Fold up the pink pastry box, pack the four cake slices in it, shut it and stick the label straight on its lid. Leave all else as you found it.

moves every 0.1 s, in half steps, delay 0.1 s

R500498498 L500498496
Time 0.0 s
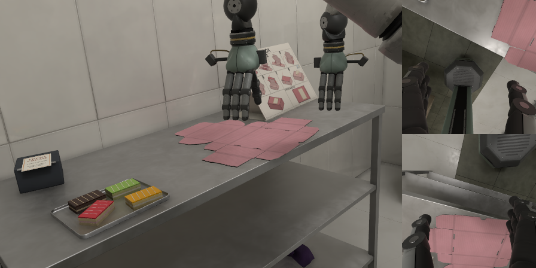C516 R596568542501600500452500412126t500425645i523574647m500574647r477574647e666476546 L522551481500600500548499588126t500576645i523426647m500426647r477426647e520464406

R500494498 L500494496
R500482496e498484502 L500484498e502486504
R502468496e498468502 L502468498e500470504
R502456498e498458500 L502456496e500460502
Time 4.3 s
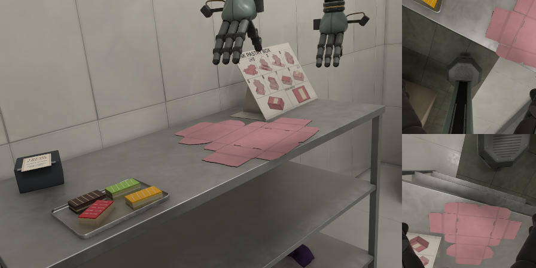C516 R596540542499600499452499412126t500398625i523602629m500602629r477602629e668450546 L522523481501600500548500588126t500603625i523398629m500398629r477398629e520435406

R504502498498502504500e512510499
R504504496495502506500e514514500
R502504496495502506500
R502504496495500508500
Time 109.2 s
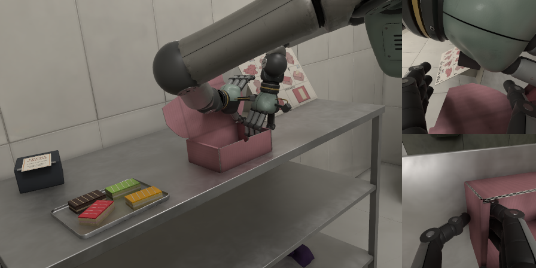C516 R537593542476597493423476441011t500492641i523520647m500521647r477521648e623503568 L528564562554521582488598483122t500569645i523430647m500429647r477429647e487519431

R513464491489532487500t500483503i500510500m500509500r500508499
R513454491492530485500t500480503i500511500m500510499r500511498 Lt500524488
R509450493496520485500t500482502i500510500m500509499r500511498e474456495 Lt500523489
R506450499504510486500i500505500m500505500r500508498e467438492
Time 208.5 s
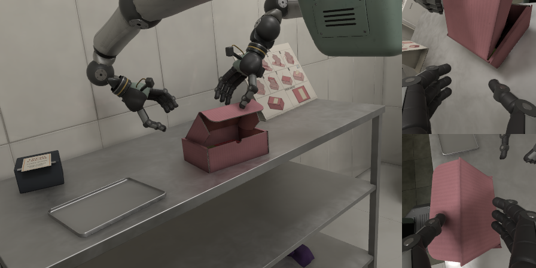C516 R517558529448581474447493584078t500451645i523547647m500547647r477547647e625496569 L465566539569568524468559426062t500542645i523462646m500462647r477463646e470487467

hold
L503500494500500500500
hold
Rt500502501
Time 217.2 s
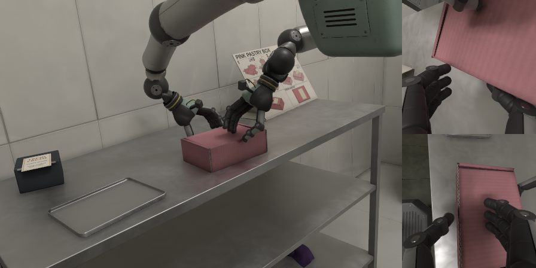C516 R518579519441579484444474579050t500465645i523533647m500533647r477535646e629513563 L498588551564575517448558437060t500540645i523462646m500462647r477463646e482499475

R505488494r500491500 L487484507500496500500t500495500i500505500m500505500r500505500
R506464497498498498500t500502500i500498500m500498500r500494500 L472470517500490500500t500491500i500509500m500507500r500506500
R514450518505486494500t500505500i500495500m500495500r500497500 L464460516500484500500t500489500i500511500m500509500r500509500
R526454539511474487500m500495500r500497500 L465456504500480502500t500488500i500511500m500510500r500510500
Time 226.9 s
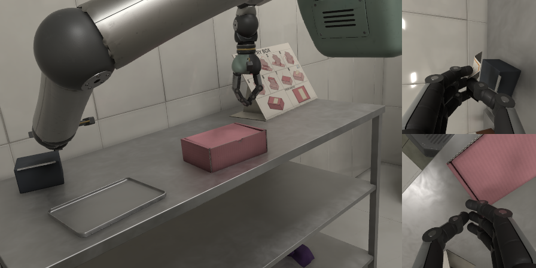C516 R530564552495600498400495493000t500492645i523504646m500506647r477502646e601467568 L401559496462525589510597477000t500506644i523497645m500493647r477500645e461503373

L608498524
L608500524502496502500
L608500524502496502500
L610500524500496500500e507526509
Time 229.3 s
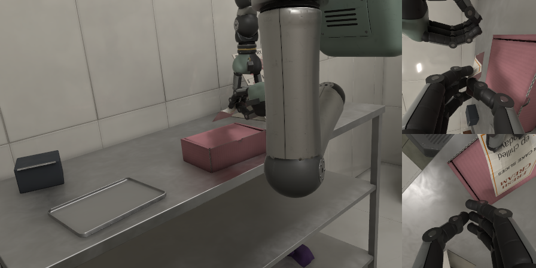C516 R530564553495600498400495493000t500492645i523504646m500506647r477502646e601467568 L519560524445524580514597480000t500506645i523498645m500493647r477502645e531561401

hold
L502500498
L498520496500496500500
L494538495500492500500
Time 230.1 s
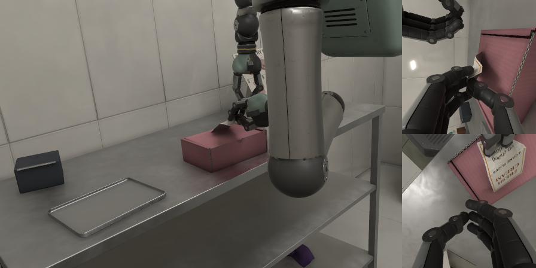C516 R530564553495600498400495493000t500492645i523504646m500506647r477502646e601467568 L518570523443531576519595475000t500506645i523498645m500493648r477503645e533561401

L498520502481500486500
L496514502479500486500
L498512502478500483500
L498512502479500486500
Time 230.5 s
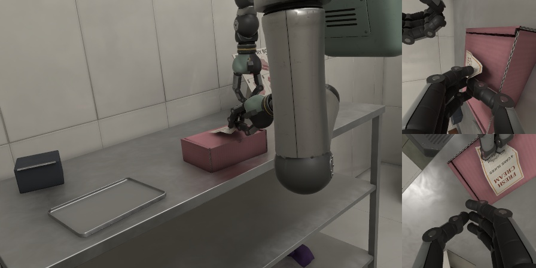C516 R530564553495600498400495493000t500492645i523504646m500506647r477502646e601467568 L518575524447549570529587461000t500506645i523498645m500493648r477503645e537562406

L500506500489500491500e522500517
Li500501499m500514493r500501499
hold
hold
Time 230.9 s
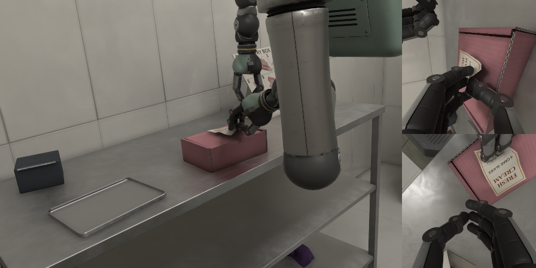C516 R530564553495600498400495493000t500492645i523504646m500506647r477502646e601467568 L518576524449554567533584457000t500506644i523499644m500493648r477503644e540562407

R477502485 L498500498t500494498i500501500m500511496
R455506473 L498496500t500498499m500504499
R443508465 L496494500t500501500i500499500m500499500r500499500e510498503
R445508466 L496492500m500501500e516498502
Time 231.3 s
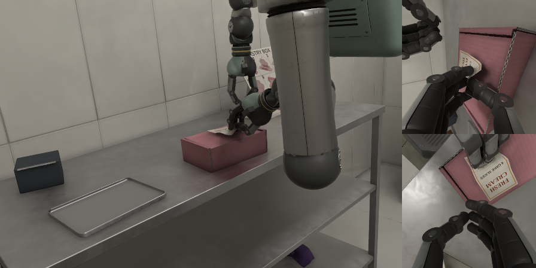C516 R522566549495600498400495493000t500492645i523504646m500506647r477502646e593468565 L517575524449554567533584456000t500506645i523499645m500492648r477503644e541562408

R448508464500498500500 Lm500500499e512498501
R449508466 L502494498i500499500m500500499r500499500
R451510468 L500494500t500503499i500497500m500497499r500497500
R455516469 L500496500t500507500i500493501m500494500r500491501
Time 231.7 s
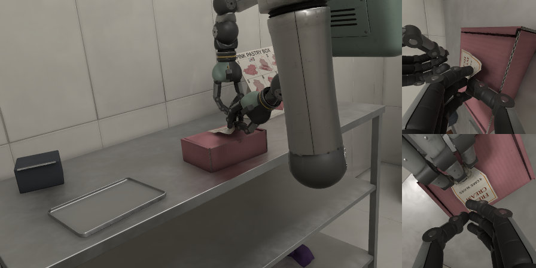C516 R511568542495600498400495492000t500492645i523504646m500506647r477502646e581471560 L517574525449554567533584457000t500507645i523497644m500491647r477501644e543561408

R475524475 Lt500512500i500488502m500492500r500485502
R494530481 Lt500516500i500486502m500492500r500484502
R503532488 L502498498t500515499i500490501m500495499r500488501
R507532491e496516498 Lt500512499
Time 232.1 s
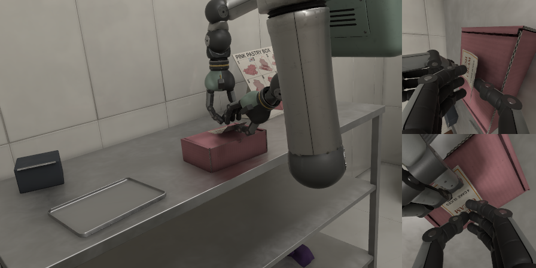C516 R507574537495600498400495492000t500492645i523504646m500506647r477502646e577475557 L517574525449554567533584457020t500521644i523484646m500483647r477486646e543561408

R507526493e496508498 Lr500496500
R505520494e500510498 Lt500504500r500498501
R502518496 Lt500500501
R502516496 Lt500498501
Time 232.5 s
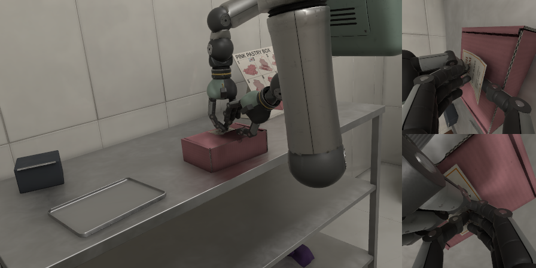C516 R508579536495600498400495492000t500492644i523504646m500506647r477502646e576477557 L517574525449554567533584457029t500528645i523482646m500482647r477482647e543561408

R502514496t500508496i500497499m500493497r500497498 Lt500495500
Rt500513493i500494497m500491496r500494497 Lt500494500
Rt500515493i500493497m500490496r500494497 Lt500493500
Lt500493500
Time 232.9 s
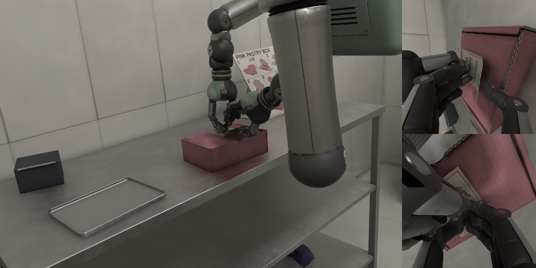C516 R508580536495600498400495492000t500494643i523499644m500506646r477498644e576478557 L517574525449554567533584457025t500525645i523482646m500482647r477482647e543561408

Lt500494499
Ri500499500r500499500 Lt500495499
Lt500495499
L503496494
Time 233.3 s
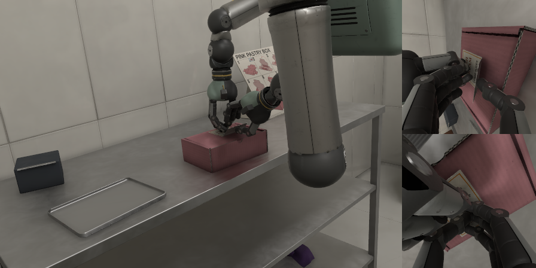C516 R508580536495600498400494492000t500495643i523497643m500506646r477496643e576478557 L517574525449554567533584457021t500521645i523482646m500482647r477482647e543561408

R502508498 L505496492
L505496491t500495498
L507496491
L507496489
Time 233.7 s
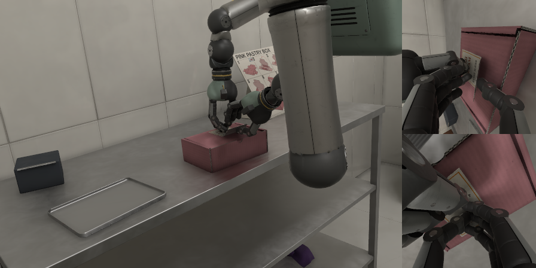C516 R508580536495600498400495492000t500495643i523497643m500506646r477496643e576478557 L518574524449554567533584457022t500522646i523482646m500482647r477482647e543561407

L510496487
L512496483t500494497e517502492
L514494481e526500487
L514494481t500498499e528496485
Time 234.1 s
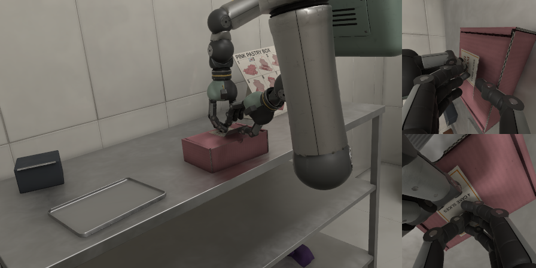C516 R508580536495600498400495492000t500495643i523497643m500506646r477496643e577478557 L520574521449554567533584457018t500517644i523482646m500482647r477482647e546561404

L510498485t500502501e524494485
Le515496492
hold
hold
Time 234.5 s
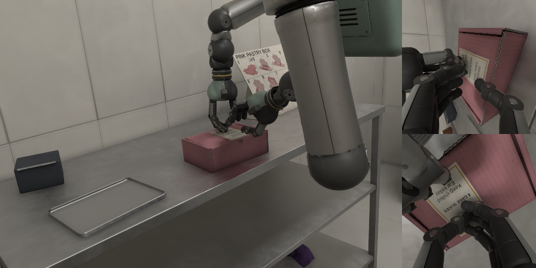C516 R508580536495600498400495492000t500495643i523497643m500506646r477496643e576478557 L521574519449554567533584457019t500519645i523482646m500482647r477482647e549560402

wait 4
L498500500
hold
hold
L500500498
hold
R502500500t500510495i500502501m500491497r500502501 L496498483
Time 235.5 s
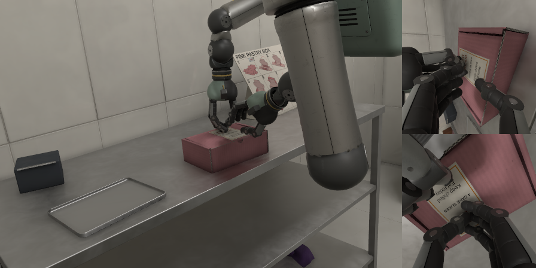C516 R508580536495600498400494492000t500495643i523497643m500506646r477496643e576478557 L521574519449554567533584457019t500519645i523482646m500482647r477482647e549560402

R502488498t500501498i500509502m500498499r500509502 L491496459
R507478491498512498500t500491501i500516503m500506499r500517503 L485494440
R519476476497534494500t500487502i500517503m500508499r500518503 L481494434
R530486463497552492500 L467492438500500500500t500504500i500497500m500497500r500497500
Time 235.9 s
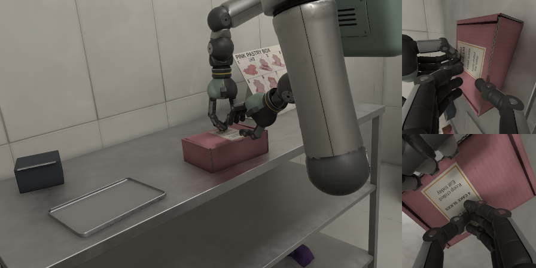C516 R509577535496600497400496500000t500492643i523507645m500509646r477506645e577477557 L518573510450554567533584457019t500519645i523482646m500482647r477482647e546559391

R535494458497564490500e496488498 L444490445t500506500i500495500m500495500r500495500
R535498458497570490500e494484497 L427488454t500505500
R535498456497570490500e498492500 L418488459498500500500
R533506461497560492500e500502500 L416488462e402478455
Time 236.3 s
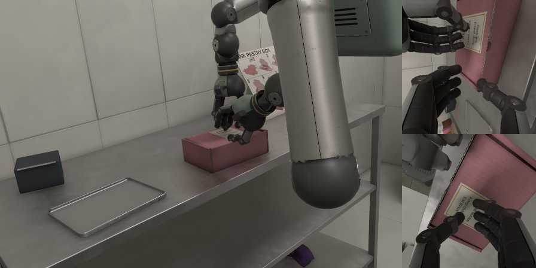C516 R517576526501600496412503547015t500483645i523516647m500516646r477516647e577476557 L505571499450555567533584456028t500524645i523478646m500478647r477478647e531556379

R523512476499540494500 L418486463e391462450
R513518487498520496500 L418488463e383448445
R507522495 L418488461
R502516498500502500500 L418488463
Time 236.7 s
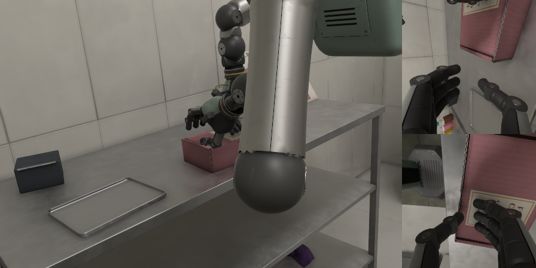C516 R521579522504600494427507568016t500482645i523516647m500516646r477516647e577478557 L486568490450555567533584456030t500524645i523477646m500477647r477477647e506545367

L418488463
L439490471
L474494485
R502494498r500502501
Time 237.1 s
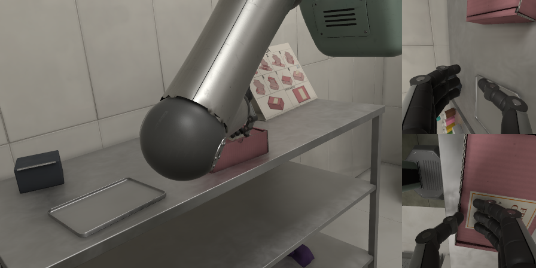C516 R521580522504600495427507568016t500482645i523516647m500515646r477515646e577478557 L470566484449554567532584456030t500524645i523477646m500477647r477477647e487527358

R502480500i500501500m500501501
R492472513
R480480532
R476496538r500499500
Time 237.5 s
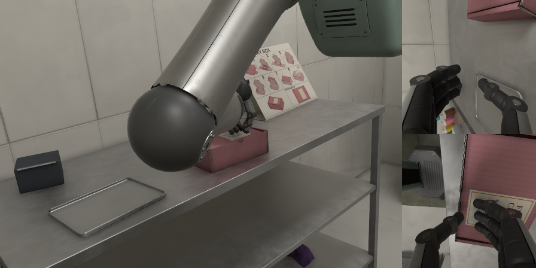C516 R519576524504600494427507568017t500482645i523516647m500516647r477516647e577476557 L471566483450554567532584456030t500524645i523477646m500477647r477477647e487527358

R481510530
R490518517
R499520506
R502516500
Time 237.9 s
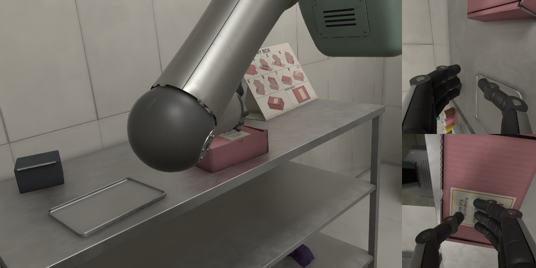C516 R515579529505600494427507568017t500482645i523516647m500517647r477516647e576478556 L470566484450555567533584456030t500524645i523477646m500477647r477477647e487527358

R504508500r500501500
Rm500501500
Rr500503501
R504498498
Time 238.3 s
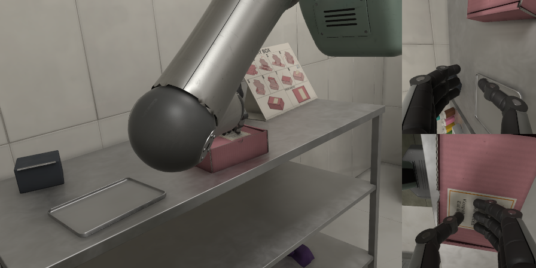C516 R515580529504600495427507568015t500482645i523516646m500515646r477514646e576478556 L471566483450554567533584456030t500524645i523477646m500477647r477477647e487527358

R504482498
R508456501500498502500t500497500i500503500m500504500r500507501e509470509
R514430502502494502500t500493500i500507500m500507500r500507500e515448510
R536430506503478506500e534430518
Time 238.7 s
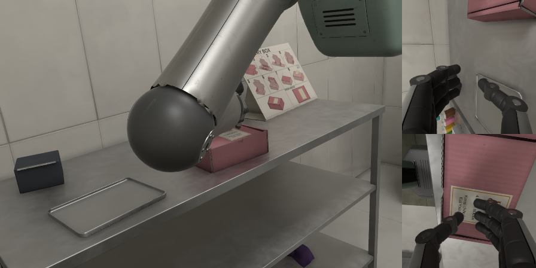C516 R516571530503600495425506566021t500480645i523519647m500519646r477520647e578472558 L470566484450554567533584456030t500524645i523477646m500477647r477477647e487527358

R565448513509456513500e565432531
R586464520514442518500e588448538
R590472520514438520500e604476540
R590474520514436520500e617490537
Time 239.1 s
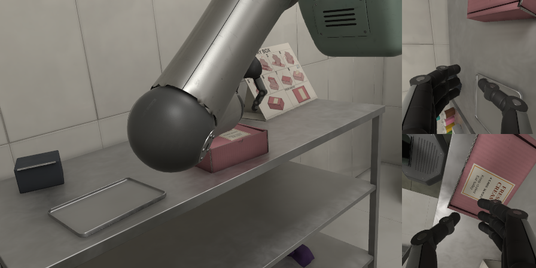C516 R532562534491600503406491532030t500476645i523523647m500523646r477523647e596461566 L471566483450554567533584456030t500524645i523477646m500477647r477477647e487527358

R590474522514436518500e627490530
R590472522514436518500e644492522
R590474520514438518500e656502509
R571480514510452515500e627508496
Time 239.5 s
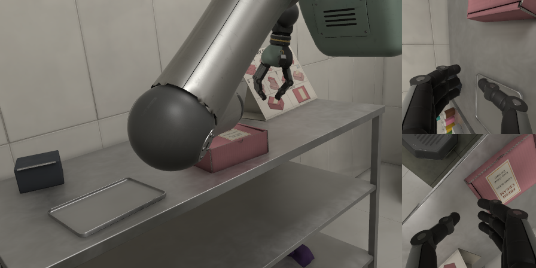C516 R551556539475597505404476483030t500475645i523523647m500523646r477523647e628460571 L471566484450554567532584456030t500524645i523477646m500477647r477477647e487527358

R534490506505476507500
hold
hold
hold
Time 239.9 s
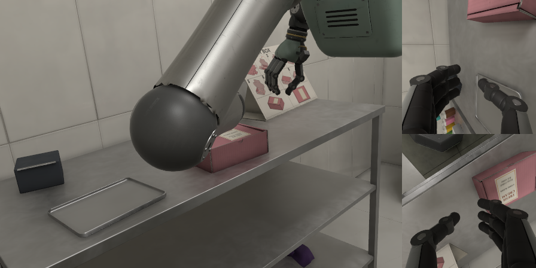C516 R555555540471596505407474473030t500475645i523523647m500523646r477523647e636460570 L471566484449555567533584456030t500524645i523477646m500477647r477477647e487527358

hold
hold
L506496499
hold
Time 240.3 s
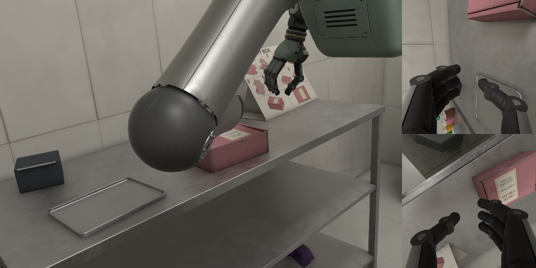C516 R555555540472596505407474473030t500475645i523523647m500523646r477523647e636460570 L471566484449554567532584456030t500524645i523477646m500477647r477477647e487527358

hold
hold
L502498498
hold
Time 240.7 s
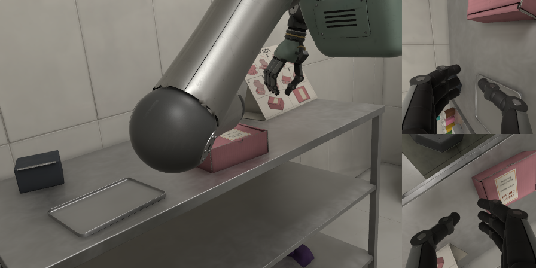C516 R555555540472596505407474473030t500475645i523523647m500523646r477523647e636460570 L471566484450554567533584456030t500524645i523477646m500477647r477477647e488527358

hold
hold
hold
hold
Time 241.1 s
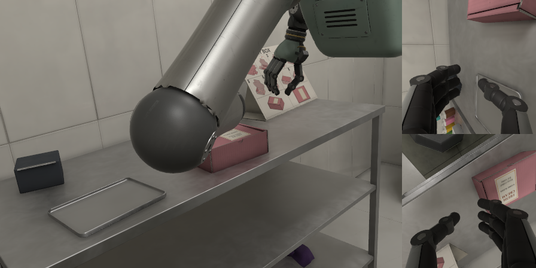C516 R555555540472596505407474473030t500475645i523523647m500523646r477523647e636460570 L471566484450554567533584456030t500524645i523477646m500477647r477477647e488527358

done
